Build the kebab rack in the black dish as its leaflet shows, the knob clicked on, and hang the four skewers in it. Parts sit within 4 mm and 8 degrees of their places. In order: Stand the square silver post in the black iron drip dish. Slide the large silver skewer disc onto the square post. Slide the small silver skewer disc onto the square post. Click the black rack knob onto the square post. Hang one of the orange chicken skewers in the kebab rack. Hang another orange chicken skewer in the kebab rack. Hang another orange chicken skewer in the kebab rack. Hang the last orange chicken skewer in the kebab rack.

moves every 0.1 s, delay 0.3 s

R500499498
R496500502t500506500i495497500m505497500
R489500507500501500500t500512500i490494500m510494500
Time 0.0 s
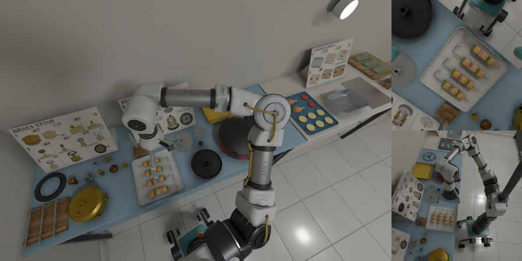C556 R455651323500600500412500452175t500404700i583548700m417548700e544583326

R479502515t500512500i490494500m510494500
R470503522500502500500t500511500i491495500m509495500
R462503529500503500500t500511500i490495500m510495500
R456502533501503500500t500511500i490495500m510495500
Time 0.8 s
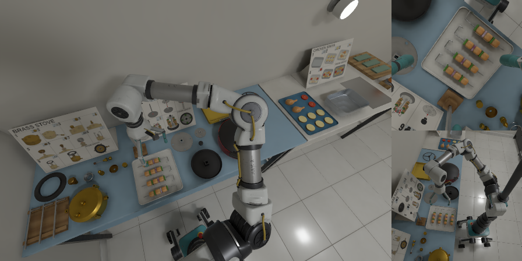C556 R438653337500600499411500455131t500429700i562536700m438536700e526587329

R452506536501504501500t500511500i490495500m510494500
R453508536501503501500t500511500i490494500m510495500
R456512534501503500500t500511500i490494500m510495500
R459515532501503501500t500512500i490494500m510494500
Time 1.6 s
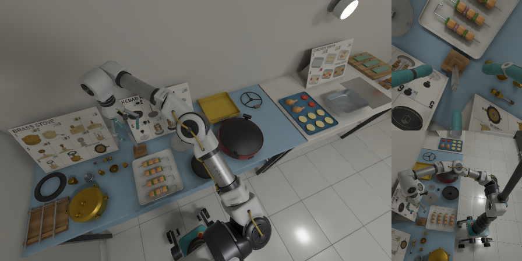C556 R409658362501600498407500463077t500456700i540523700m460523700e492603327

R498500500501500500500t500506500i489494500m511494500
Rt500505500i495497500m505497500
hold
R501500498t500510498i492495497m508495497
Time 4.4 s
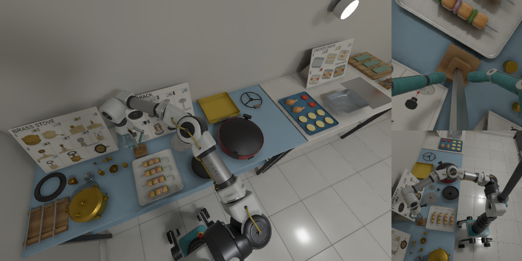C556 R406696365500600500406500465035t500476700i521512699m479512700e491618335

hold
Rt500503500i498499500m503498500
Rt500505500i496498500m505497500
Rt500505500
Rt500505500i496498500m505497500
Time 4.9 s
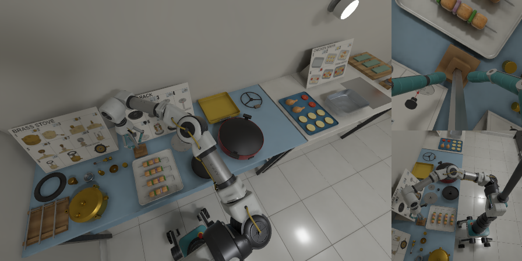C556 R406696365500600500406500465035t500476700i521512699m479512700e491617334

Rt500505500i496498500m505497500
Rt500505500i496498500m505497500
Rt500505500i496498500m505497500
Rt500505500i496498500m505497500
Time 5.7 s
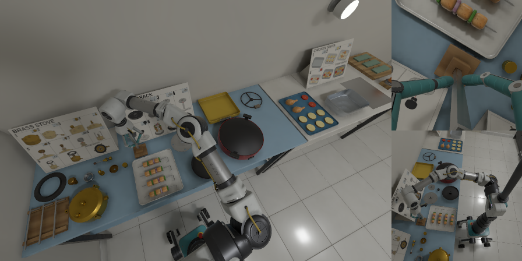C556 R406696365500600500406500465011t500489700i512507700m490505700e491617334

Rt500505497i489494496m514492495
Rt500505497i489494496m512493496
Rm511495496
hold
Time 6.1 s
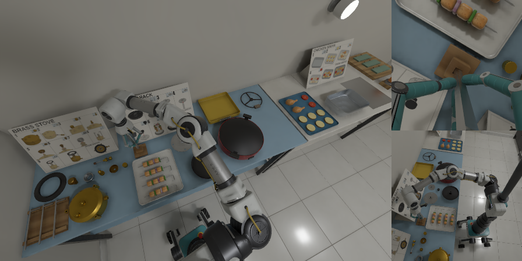C556 R406696365500600500406500465008t500493699i512507699m491505699e491617334

hold
R500498498
R500496498
R500494498
R500491498
R500487498
R500483498
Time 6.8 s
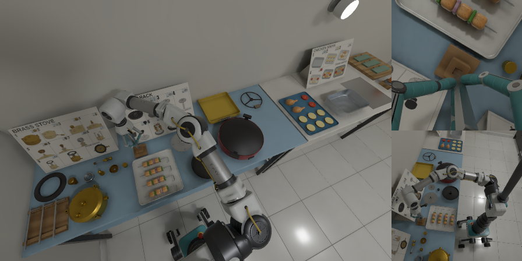C556 R406696365500600500406500465007t500493698i512505699m492504699e491617334

R500477499t500506498i488495496m512495496
R500473499t500507497i487494495m514494494
R500473498t500508497i486493495m515493494
R500477498
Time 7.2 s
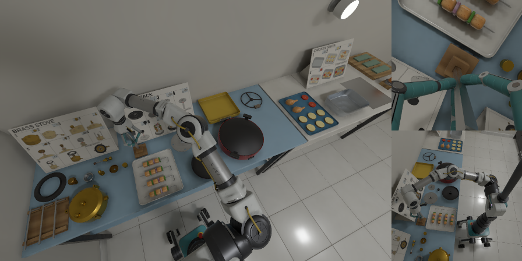C556 R406691365500600500406500465007t500493698i512505699m492504699e491615333

R500485498
hold
hold
hold
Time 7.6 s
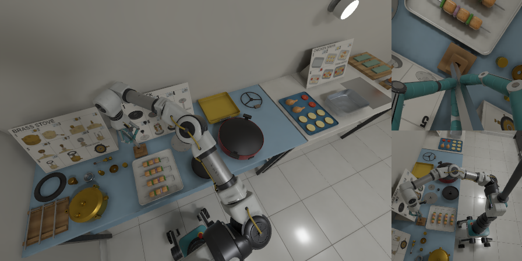C556 R406683365500600500406500465006t500494698i512505699m492503699e490613332

R508496497
R518493495
R533490494500500501500
R544488492
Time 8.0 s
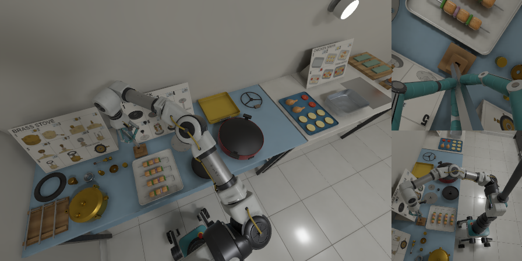C556 R406683365500600500406500465006t500494698i512505699m492503699e490613332

R554488490499500501500
R559488488
R561491487498500501500e564482509
R562493487e564487507
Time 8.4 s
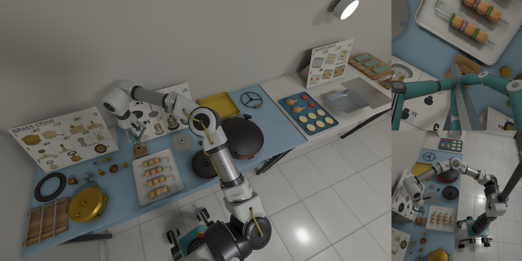C556 R418680363499600500406499465006t500494698i512505699m492503699e502607335

R562496486498500501500e564492505
R562499486
R562502486498501500500
R562503486498501500500t500506498
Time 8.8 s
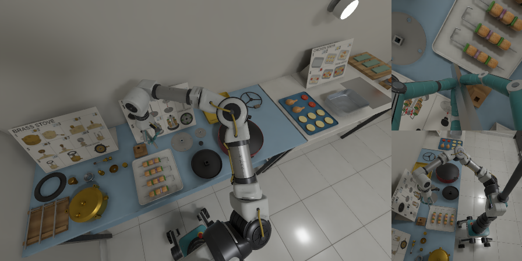C556 R442678358497600499406497465006t500494698i512505699m492503699e531599338

R561504485
R561506485499500501500
R561507485
R561507485498500501500e565529494
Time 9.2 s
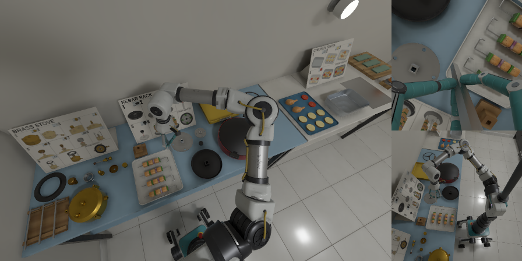C556 R460679354496600497406495466006t500494698i512505699m492503699e548599338

R561507486
R560508486
R557507487499500500500e557539486
R551506487i485495495e551541486
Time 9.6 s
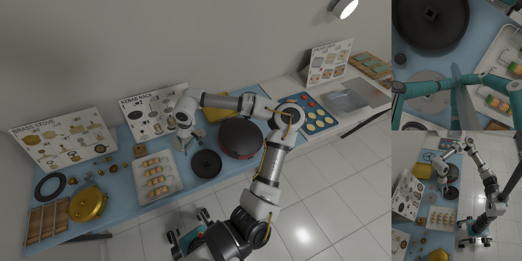C556 R482682349494600496406493466006t500493698i512505699m492503699e570604335

R541504490499501500500e540534486
R529502492
R516500495
hold
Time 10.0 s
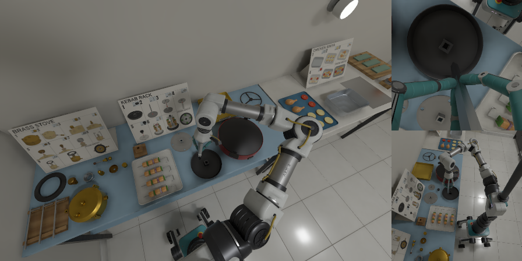C556 R501685344493600495406492466006t500493698i512505699m492503699e590618330

hold
Rm516493493
hold
R500499498
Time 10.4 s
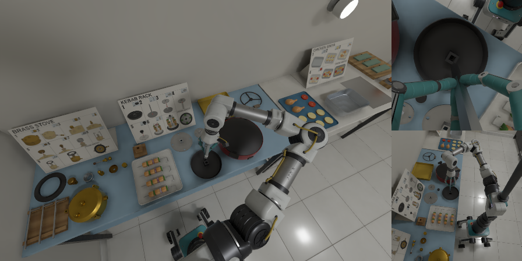C556 R506686343493600495406492467006t500493698i512505699m492503699e597623327

R503503497
R507507496500500501500
R508509496
R507508497
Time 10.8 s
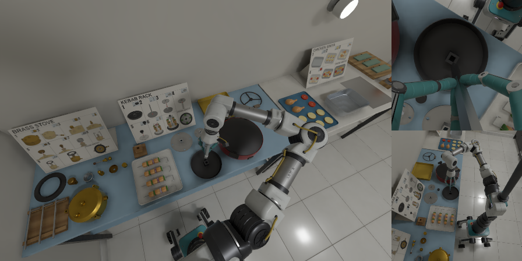C556 R507686343493600495406492467006t500493698i512505699m492503699e597623327

R503507497
R501506498i486494494
R500505498
R500505499
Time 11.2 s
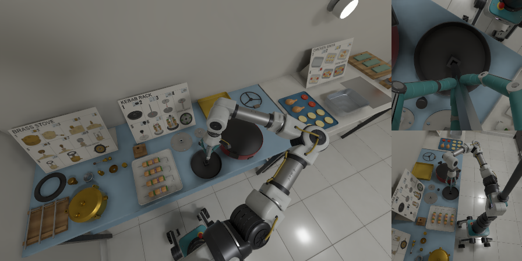C556 R509690342492600495406491467006t500493698i512505699m492503699e600627325

R499507499
R499509499
R499510498
R500511498
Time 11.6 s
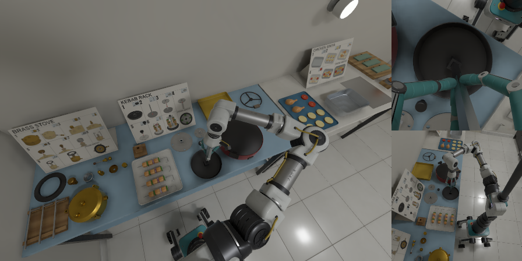C556 R509692342492600495406491467006t500493698i512505699m492503699e601628325

R500511498
R500510498
R499506499
hold
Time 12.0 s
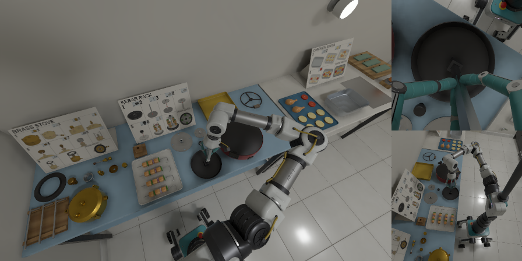C556 R509697342493600494406491467006t500493698i512505699m492503699e601629326

hold
hold
R500499498t500504499i489495496m513495495
Rt500501500i496498499m504498499
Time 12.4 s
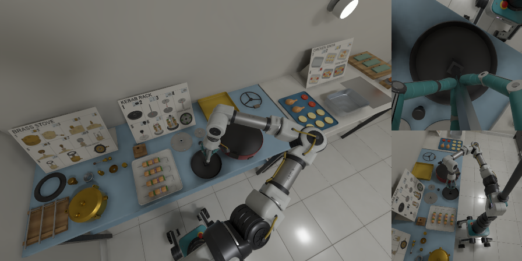C556 R509699342493600495406491467006t500493698i512505699m492503699e601630326

Rt500499500i501500500m499500500
R499498499t500499500i501501500m499501500
Rt500498500i501501500m499501500
Rt500498500i502501500m498501500
Rt500493500i504503500m494504500
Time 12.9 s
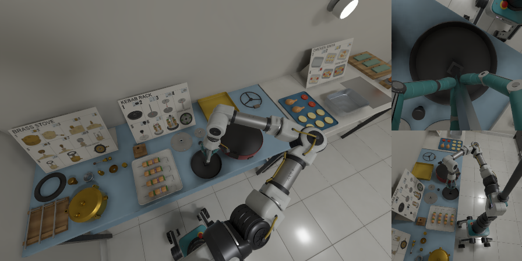C556 R509699342492600495406491467009t500492699i513505699m490503700e601630326

Rt500487500i509507500m490507500
Rt500488501m491507500
Rt500492501i504504500
Ri500501500
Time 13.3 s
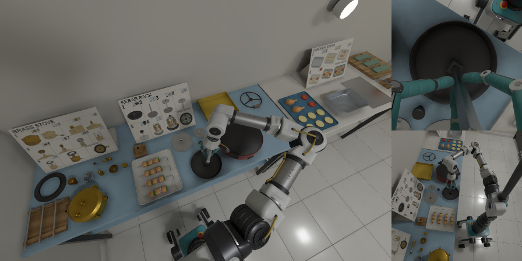C556 R509699342492600495406491467022t500484699i518508699m485507700e601630326

Rm499501500
Rt500499500
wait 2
R494497503
R487495509
R477492518e480484512
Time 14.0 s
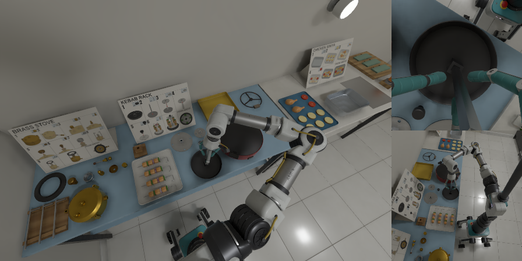C556 R509699342493600495406491467036t500476700i522512699m479512700e601630326

R469491525e472480516
R463493533500500501500e465481519
R460498538e461486521
R459505543500500502500e460491521
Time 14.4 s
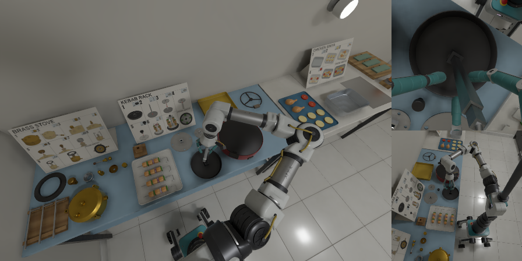C556 R503697348493600494406491467036t500476700i522512699m479512700e594625330

R458511543501499503500
R458517542
R458522539502499503500
R461524536502499503500
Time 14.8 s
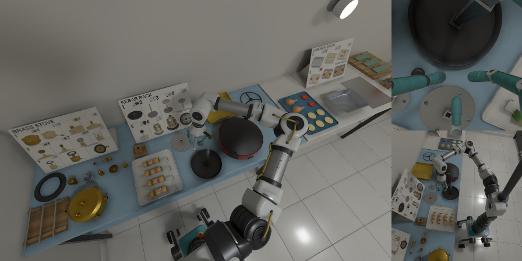C556 R491697361492599493406490467036t500476700i522512699m479512700e583620336

R465524531501499503500
R472519524
R479513517501500502500
R488506509
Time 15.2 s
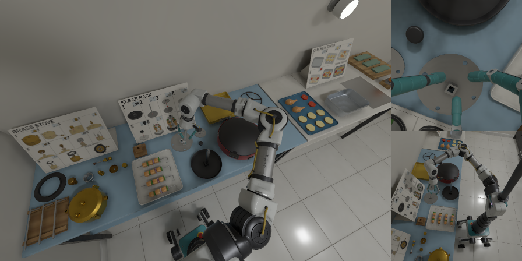C556 R476706376489599494407487465036t500476700i522512699m479512700e565623345

hold
hold
hold
R500505499
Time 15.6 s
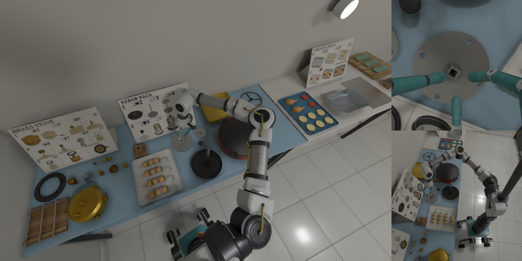C556 R470710381487599494407486465036t500476700i522512699m479512700e560625347

R501512499501500500500e501504501
R502521499e501506502
R502524498
R501523498
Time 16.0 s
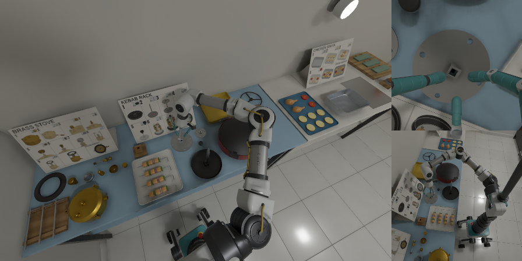C556 R470712381487599495407486465036t500476700i522512699m479512700e559625347

R500519499
R500515499
R500511498
R499506498
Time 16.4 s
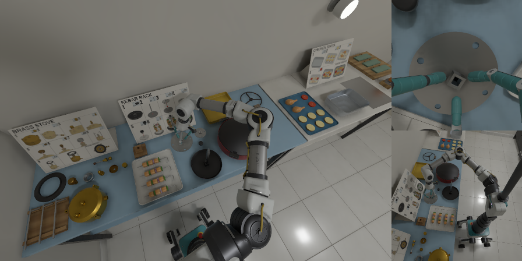C556 R471720381487599495407486465036t500476700i522512699m479512700e559628348

hold
hold
Rt500502500i498499500m503499500
Rt500504500i496498500m505498500
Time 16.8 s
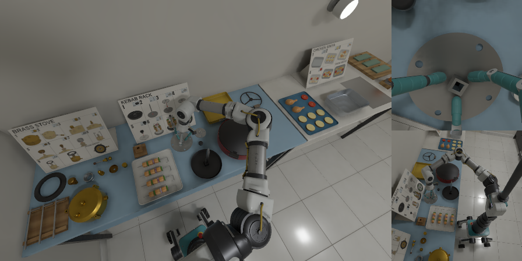C556 R471723382487599495407486465036t500476699i522512699m479512700e559629349

Ri496498500
Rt500504500i496498500m504497500
Rt500503501i496498500m504497500
Rt500503501i496498500m505497500
R500501498t500503501i501500500m501500500
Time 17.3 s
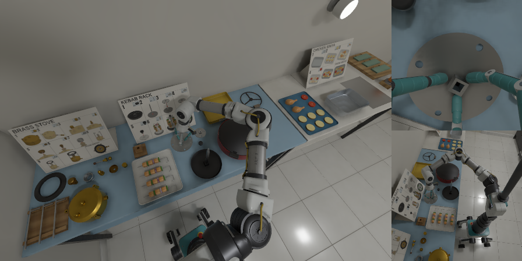C556 R471723382487599495407487465028t500479699i518510699m483510700e558629349

Rt500505500
Rt500505500
Rt500505500i499500500
Rt500503499i493497498m508496497
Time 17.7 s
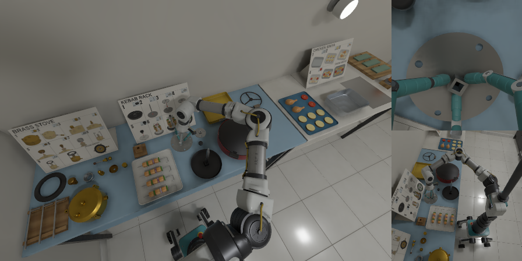C556 R471723382487599495407486465023t500484699i517510700m484509700e559629349

R499501498t500510496i484491494m517490493
Rt500516493i476487490m526485489
Rt500517493i476487490
Rm525488490
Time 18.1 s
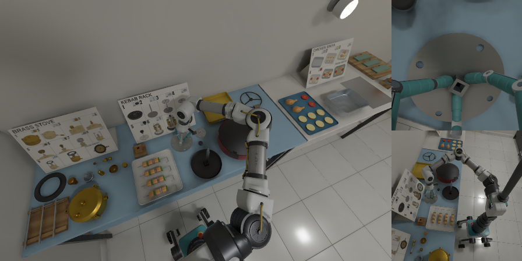C556 R471723382487599495407486465019t500487699i516509699m485508699e559629348

Rm525489490
Rt500515495
R499498498
R499497498
R499494498
R499491498i476490491m525490490
R500486499
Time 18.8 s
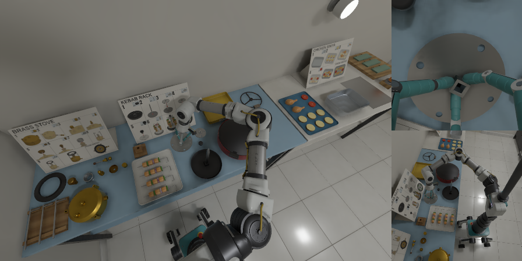C556 R471723381487599495407486465016t500489698i515507698m486506699e559629348

R500483499
R500479499
R500476499
R500476499t500513495i475489490m526489489
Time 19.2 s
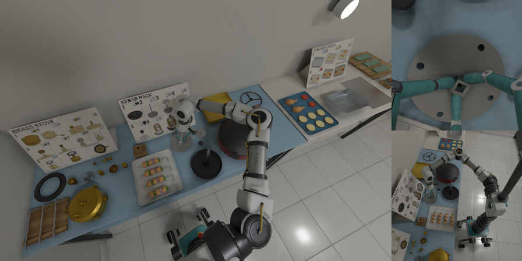C556 R471721381487599495407486465015t500490698i516508699m486507699e559628348

R500480499
R500487498
Ri474490490
hold
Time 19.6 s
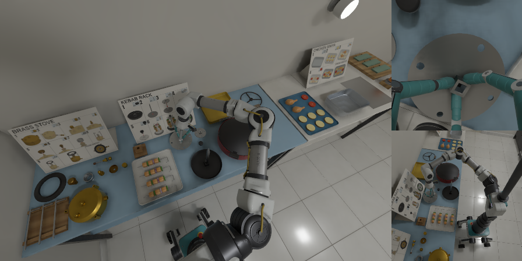C556 R471713381487599495407486465015t500490698i516508699m486507699e560625347

hold
R503491494
R506483489
R510471482500500501500
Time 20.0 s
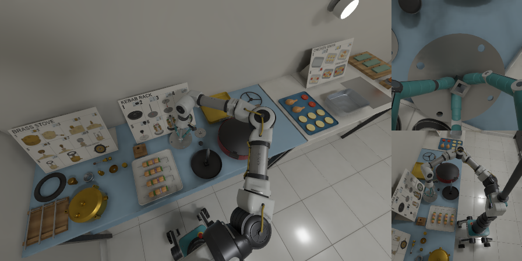C556 R471712381487599495407486465015t500490698i515508699m486507699e560625347

R511461476500501501500
R510452471i474491489m527490489e520483488
R508447468500501501500e517480487
R506445467e515480487
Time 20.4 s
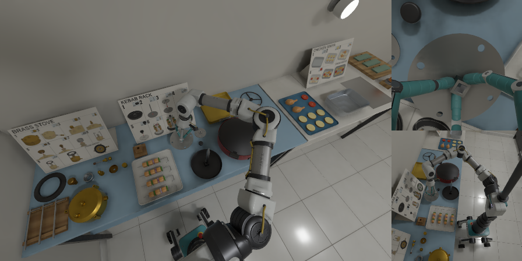C556 R474705376486599495407486466015t500490698i515508699m486507699e565622344

R506444466499501500500e514481487
R507445465499501500500
R509446464499502500500
R514449462
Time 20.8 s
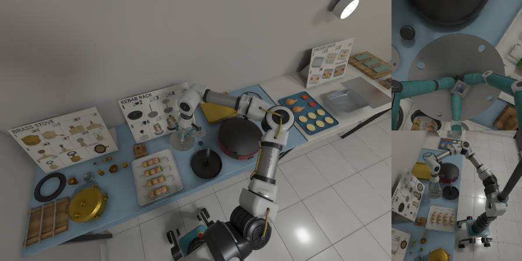C556 R476689367485599496407485466015t500490697i515509699m486507699e570616341

R520453461499501501500
R526463462499501501500t500512496i473491490m528491489
R531474466e533503483
R529484474500501500500
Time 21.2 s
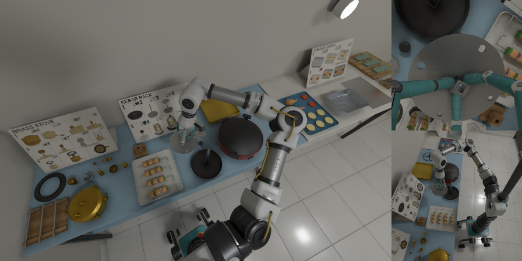C556 R480669353485599496407484468015t500490697i515509699m486507699e577609334

R523491481
R513495489
R505497494499500500500
hold
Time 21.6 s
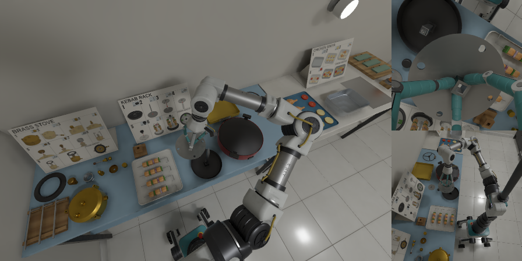C556 R489662344483599496406483469015t500491697i515509699m486508699e585610330

Rt500510496i472490489m528491489
hold
R501497499
R506498499499500498500
